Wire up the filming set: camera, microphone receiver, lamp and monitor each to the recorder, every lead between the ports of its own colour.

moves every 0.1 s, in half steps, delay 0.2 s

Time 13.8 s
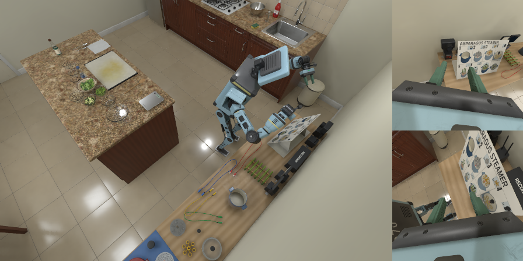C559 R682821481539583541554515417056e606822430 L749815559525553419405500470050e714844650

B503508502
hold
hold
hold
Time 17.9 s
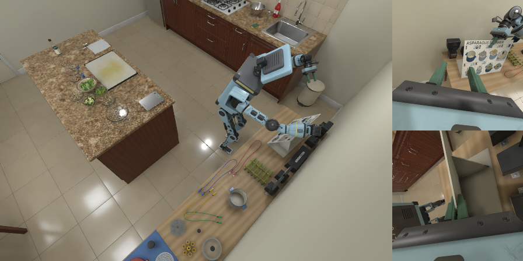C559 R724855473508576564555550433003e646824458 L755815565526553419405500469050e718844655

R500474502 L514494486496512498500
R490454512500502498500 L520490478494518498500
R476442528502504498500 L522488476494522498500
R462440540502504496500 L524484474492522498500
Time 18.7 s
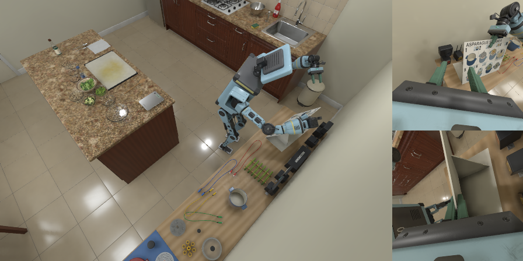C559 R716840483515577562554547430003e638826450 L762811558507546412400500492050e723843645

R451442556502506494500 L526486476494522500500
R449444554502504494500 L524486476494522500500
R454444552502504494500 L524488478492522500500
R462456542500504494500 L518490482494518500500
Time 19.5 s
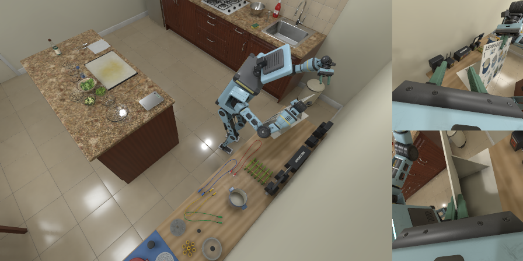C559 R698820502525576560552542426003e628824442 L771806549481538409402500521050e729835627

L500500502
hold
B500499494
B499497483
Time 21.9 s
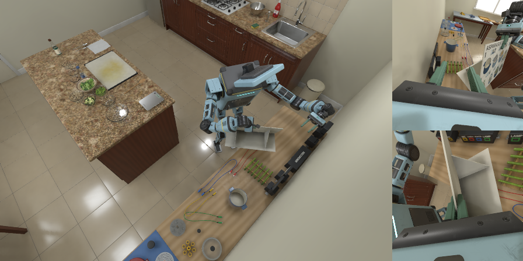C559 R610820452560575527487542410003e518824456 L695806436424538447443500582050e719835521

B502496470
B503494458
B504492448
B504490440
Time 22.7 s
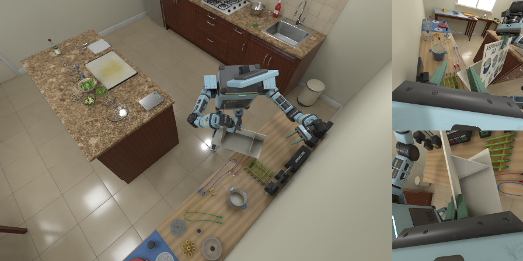C559 R577820447565575511465542416003e492824471 L656806410413537468465500594050e702835491

B505488421
B505488424
B505489427
B505490433
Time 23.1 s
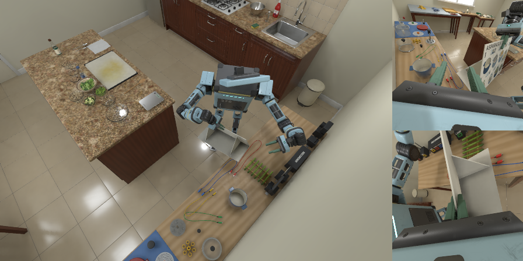C559 R546820449566575496447542427003e469824493 L614807396408538489488500599050e678835463

B504491440
R502498500 B504493450
B503494460
B502496471
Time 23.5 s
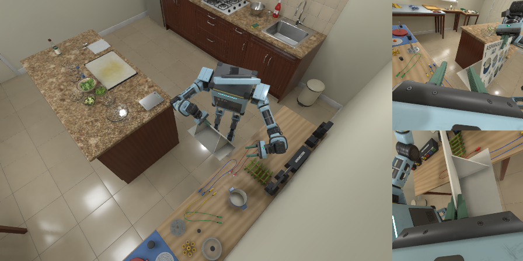C559 R519820458564575482433543439003e451824521 L575806392408538508509500600050e647835442

B501497482
B501499492
B501500492
B503499482
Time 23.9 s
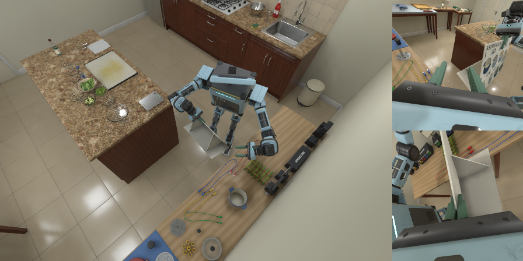C559 R512820462562575478429542444003e448824528 L563806392408538514515500599050e639835438

B505498469
B507497458
B508497447
B509496438
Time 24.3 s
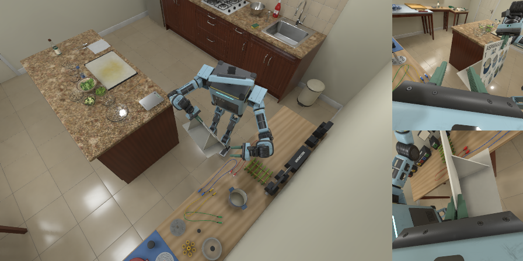C559 R505820465561575474426542448003e446824534 L552806392409537520521500598050e632835434

B510496432
B512495427
B512495422
B512495421
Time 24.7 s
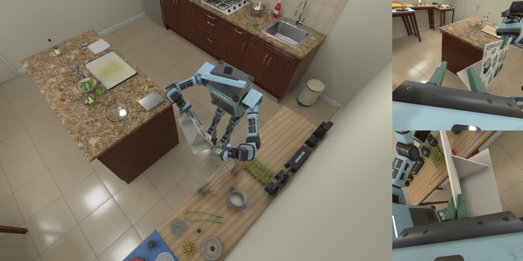C559 R486820477555575464417542463003e440824554 L518806396415537536539500592050e606835424

B512495421
B512495424
B511496428
B510496434
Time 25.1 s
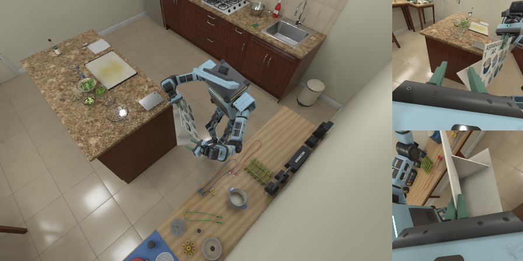C559 R464820497545575452411542483003e439824582 L477806411426538555560500580050e569835417

B509496441
B507497450
B506498460
B504498472
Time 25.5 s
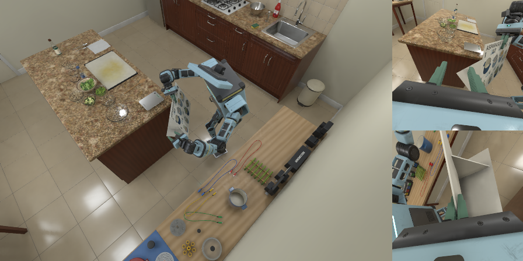C559 R451820516535575444409542501003e442824606 L447806429437538568574500567050e538835418

B503499484
hold
hold
hold
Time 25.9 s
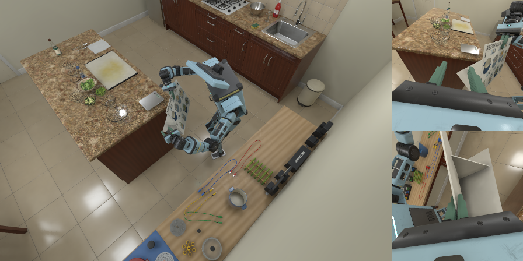C559 R447820524531575442410542507003e446824616 L437806438443538573579500562050e524835420

hold
hold
hold
B503501500
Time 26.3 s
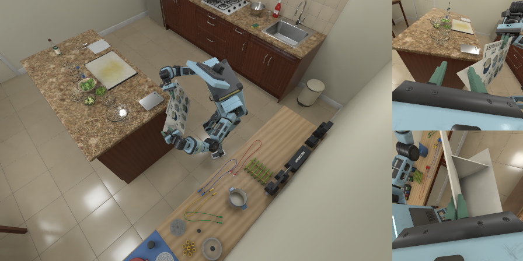C559 R448820524531575442410542507003e446824616 L438806437442538573578500562050e524835420

B508504501
B516507501
B523510501
B530513501
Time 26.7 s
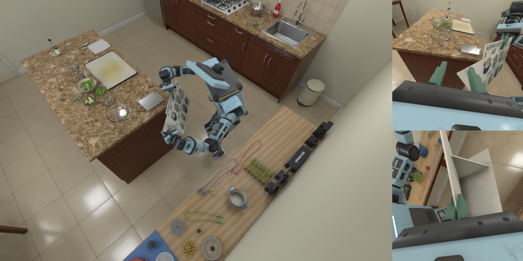C559 R446820522531575442410542507003e445824615 L437806436442538572578500562050e523835419

B537516502
B543518502
B548521502
B553523502
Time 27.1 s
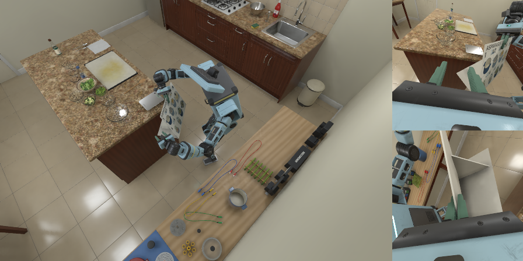C559 R435820512531575442410542506003e434824606 L426806425442538572578500563050e513835410

B557525503
B560526503
B563527503
B565528503
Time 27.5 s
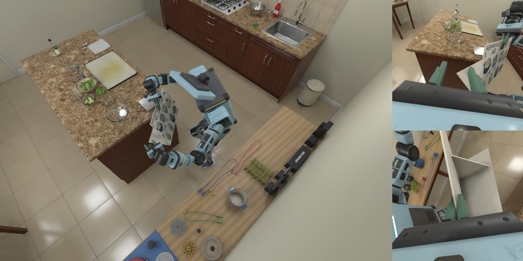C559 R416820494532575442410542506003e416824588 L408806407441538572577500563050e496835393

B566529503
B566529503
B566529503
B565528503
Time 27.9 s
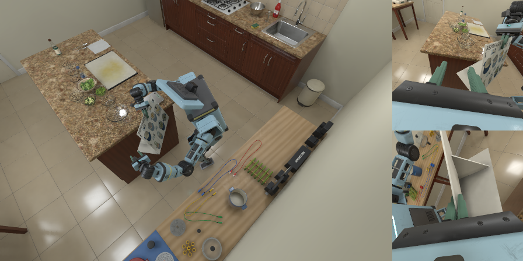C559 R394820472532575442410542505003e393824567 L386806385441538571577500564050e475835373

B563527503
B559526503
B556525503
B552523503
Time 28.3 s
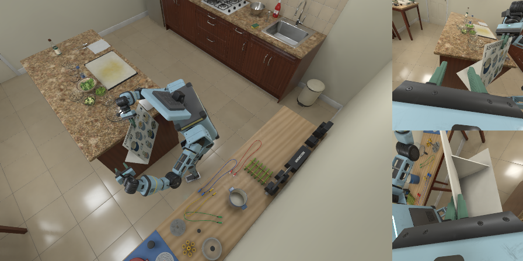C559 R372820450533575443410542504003e371824545 L365806364440538571576500565050e454835352

B548521502
B542518502
B536515502
B529513502
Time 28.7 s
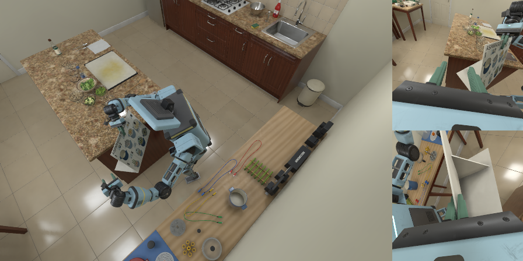C559 R355820433533575443410542504003e352824527 L349807346440538570576500565050e438835334

B522510501
B515507500
B508503500
hold
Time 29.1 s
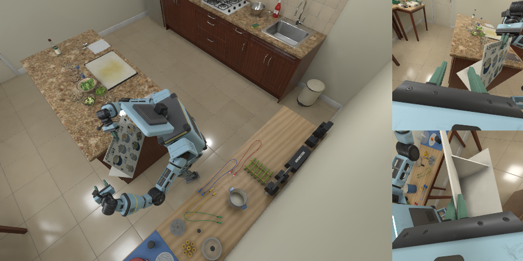C559 R346820423533575443410543503003e341824515 L340807336439537570576500565050e427835323

hold
hold
hold
hold
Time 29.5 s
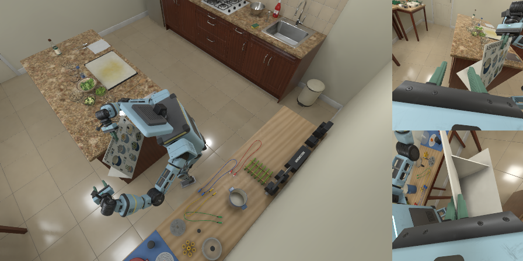C559 R346820423533575443409542503003e340824515 L340806336439538570576500565050e426835323

hold
hold
hold
R474498514500514498500
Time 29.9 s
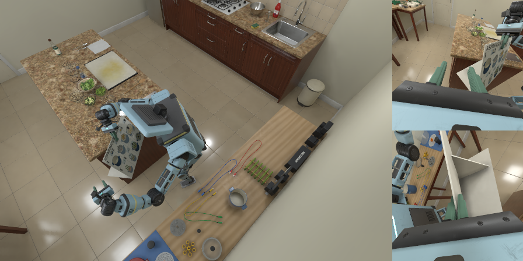C559 R346820423533575443410542503003e340824515 L340806336439538570576500565050e426835322

R444498529500530498500
R418498545498546498500
R401498553498554498500
R395498557498556496500
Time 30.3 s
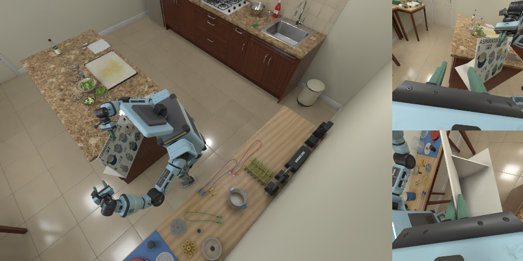C559 R338820426525575439411543517003e340824519 L340806336439537570576500565050e426835322

R393498559498558496500
R393498559498558496500
R393498561498558498500
R395496561498558498500
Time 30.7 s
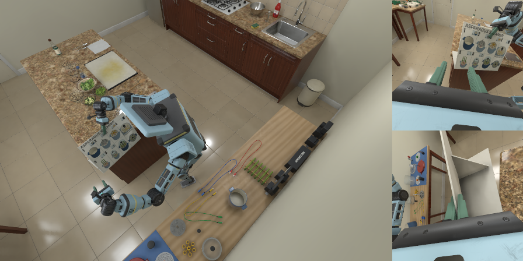C559 R315820438498574433427545552003e343823532 L340806336439537570576500565050e426835322

R395496563498558498500
R395498563498556498500
R395500563496556498500
R397498563496556498500
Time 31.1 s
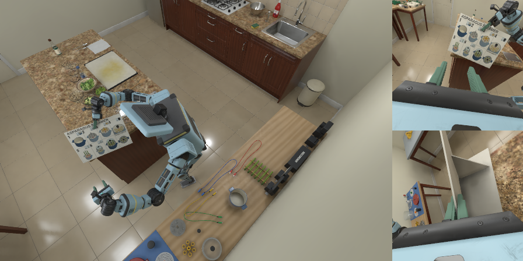C559 R292820452471574439456546577003e345821538 L340806336439538570576500565050e426835322

R399498563498556498500
R407502559498552498500
R415508553496546496500
R428516545496538494500
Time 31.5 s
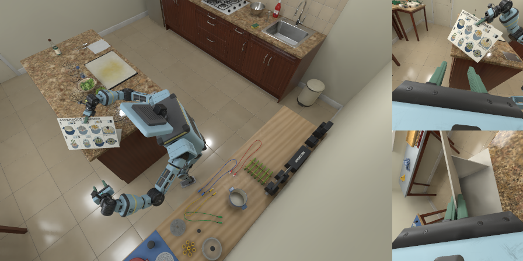C559 R268820467447573457496548588003e344818537 L340806336439538570576500565050e426835322

R440522539496532492500
R456522528496522492500
R472518518496514492500
R486510508
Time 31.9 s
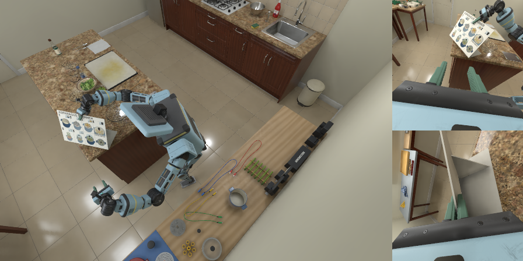C559 R255824475442575469519550585003e343817534 L339806336439538570576500565050e426835322

R494504504500502498500
hold
hold
R502498498498500502500
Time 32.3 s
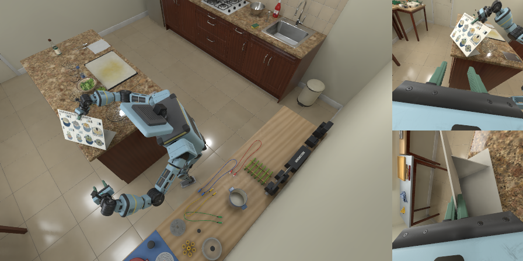C559 R252826477443577471524549584003e342816531 L340806336439538570576500565050e426835322

hold
hold
hold
R500502500
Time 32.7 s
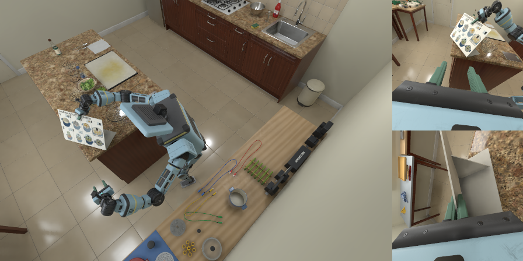C559 R252827477443576470524550583003e342817531 L339806336439538570576500565050e426835322

R500506500
R502510500
R502510500
R500510500
R500508500
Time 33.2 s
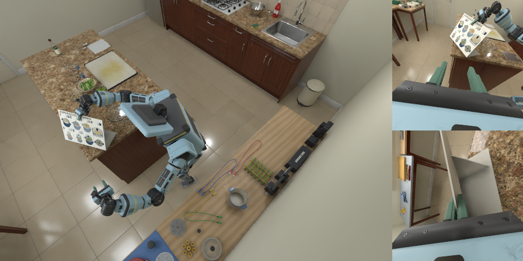C559 R252828476443576470524550583003e342818532 L339806336439538570576500565050e426835322

R500510500
R502510500
R502510500
R500508500
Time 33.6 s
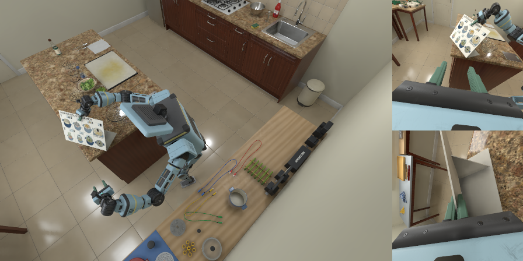C559 R252831477443576470524550583003e343819532 L339806336439538570576500565050e426835322

R500508500
R500510500
R500510500
R500498500
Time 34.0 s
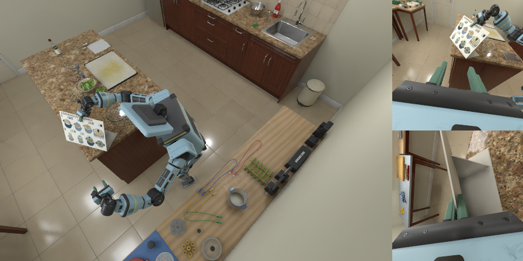C559 R252833477443576470524550583003e343820532 L339806336439538570576500565050e426835322

hold
hold
hold
hold
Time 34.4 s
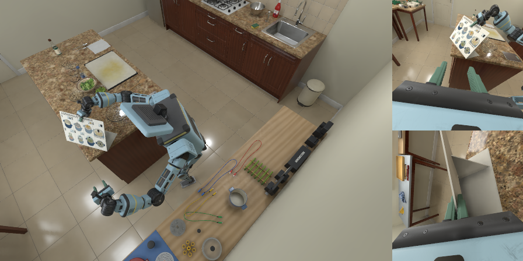C559 R252833477443576470524550583003e343820532 L339806336439538570576500565050e426835322

hold
R502500500500500500540
R502500500500500500540
R500500500500500500539
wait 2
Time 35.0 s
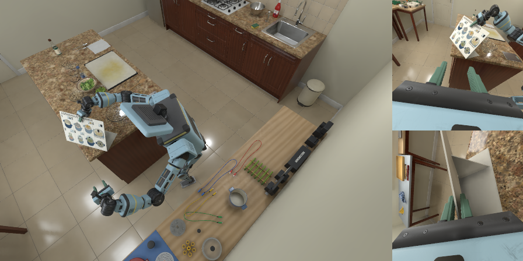C559 R252833477443576471524550583028e343820533 L340806336439537570576500565050e426835322

hold
hold
hold
R504482510 L504508496498492500500
R508462522 L508520492498482498500
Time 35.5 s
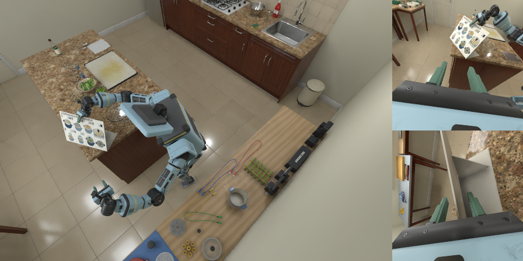C559 R252833477443576471524550583046e343820532 L340806336439538570576500565050e426835322

R510440532 L514530486498474496500
R510430534502500500500 L516534482496470496497
R504420518514502500500 L518536480496468496500
R498420490528504500500 L518538482496468494500
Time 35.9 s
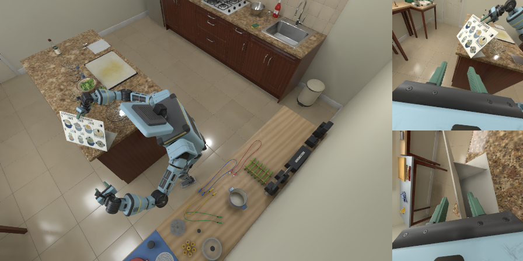C559 R253824482443576471523550584046e343817534 L342811334431540560565500576050e432840321

R504432452540498502500 L518540480498468494500
R517456424544488504500 L518538480498468494500
R541494414536476504500 L518538482498468494500
R563526421520466504500 L518536482496468494500
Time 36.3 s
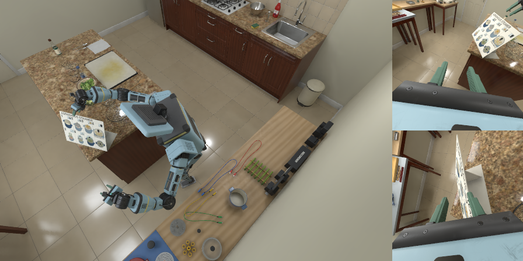C559 R255808474442581489520527594046e341802520 L346820329419545538543500590047e447846317

R575548429510458502500 L518536484498468494500
R579552429506456500500 L520536484498468494497
R581554427504456500500 L520538482498468494497
R583554425504456500497 L522538480500468494500e532512502
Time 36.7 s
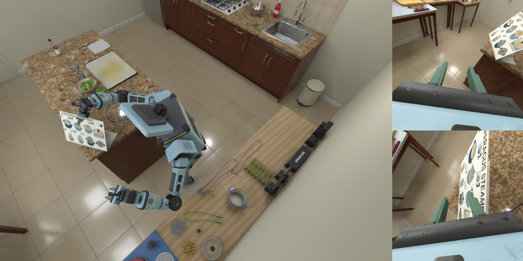C559 R268814460443580484496517599046e341806522 L349827326415549520523500597047e455848316

R581554429504456500500 L522538482500468494500
R581554429504456500500 L522538482500468494500
R581554429504458502500 L522536482500466492500
R585554427504458502500 L522538482500466492500
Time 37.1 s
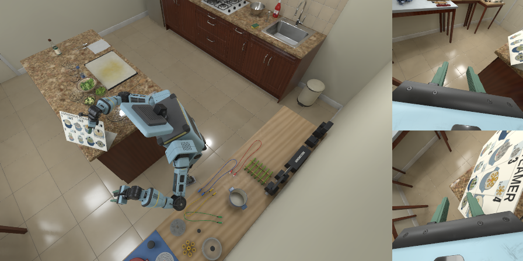C559 R285826445450581470465513593043e341815525 L354836322415553499499500600044e463851317

R583554429504456502500 L522538482502468494500
R583552429504456502500 L522540482502468494500
R583552431504458504500 L524538482502468494500
R583552431504458504500 L524536482502468494497
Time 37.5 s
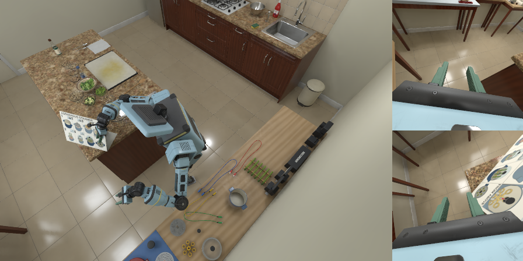C559 R303837430460581457437509577043e341822523 L359844318421557479475500597044e467853318

R581552431504456504500 L524538482504468494500
R583552429502456504497 L524538484504466494500
R583554431502458504500 L526538484504466494500
R585554433502458504500 L526538484504468494500
